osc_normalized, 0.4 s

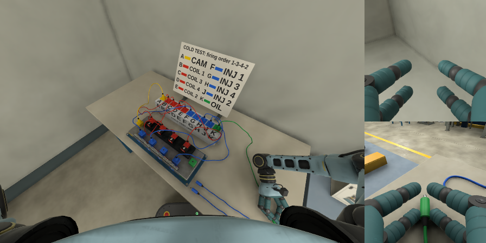R 104 -377 847, -94 1 -34, 1 100 0, 6, tips 19 -12 129, 19 10 128, -19 13 129, -19 -13 129. L 497 410 1521, 65 -14 75, 61 -49 -62, 30, tips 19 23 131, 19 -24 131, -19 -24 131, -19 23 131. Base. Head -2 52. Camera 127 -2 1470, 61 -2 -79, -4 -100 0

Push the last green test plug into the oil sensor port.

[0.001, 0.002, 0.001, 0.000, 0.000, 0.000, 0.65, 0.000, -0.043, 0.020, 0.000, 0.069, 0.032, 0.000, 0.095, 0.036, 0.000, -0.091, 0.037, 0.001, 0.004, -0.002, 0.000, 0.000, 0.000, 0.45, 0.000, 0.000, 0.000, 0.000, 0.000, 0.000, 0.000, 0.000, 0.000, 0.000, 0.000, 0.000, 0.000, 0.000, 0.000, 0.000, 0.000]
